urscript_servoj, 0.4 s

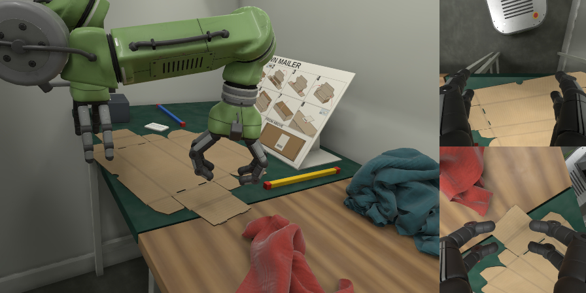R joints 24 -8 70 40 134 130 -26, 475 -370 92, -3 4 -100, -71 71 5, 46, tips 18 -31 131, 18 31 131, -18 31 131, -18 -31 131. L joints -49 -13 58 67 58 -146 3, 338 -108 105, 0 0 -100, 26 97 1, 126, tips 18 74 147, 18 -74 147, -18 -74 147, -18 74 147. Torso joints 748. Base. Camera 81 -724 371, 67 64 -38, 71 -69 9
servoj([0.4200, -0.1481, 1.2172, 0.6909, 2.3431, 2.2717, -0.4528]) # right
rq_move(162) # right
set_thumb([0.018, -0.031, 0.131]) # right
set_index([0.018, 0.031, 0.131]) # right
set_middle([-0.018, 0.031, 0.131]) # right
set_ring([-0.018, -0.031, 0.131]) # right
servoj([-0.8630, -0.2253, 1.0078, 1.1632, 1.0156, -2.5432, 0.0515]) # left
rq_move(0) # left
set_thumb([0.018, 0.074, 0.147]) # left
set_index([0.018, -0.074, 0.147]) # left
set_middle([-0.018, -0.074, 0.147]) # left
set_ring([-0.018, 0.074, 0.147]) # left
set_torso([0.748])
set_base([0.000, 0.000, 0.0000])

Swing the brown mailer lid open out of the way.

servoj([0.4164, -0.1574, 1.2263, 0.6955, 2.3381, 2.2772, -0.4532]) # right
rq_move(163) # right
set_index([0.018, 0.030, 0.131]) # right
set_middle([-0.018, 0.030, 0.131]) # right
set_ring([-0.018, -0.030, 0.131]) # right
servoj([-0.8619, -0.2331, 1.0120, 1.1689, 1.0178, -2.5449, 0.0523]) # left
set_base([0.075, -0.007, 0.1265])
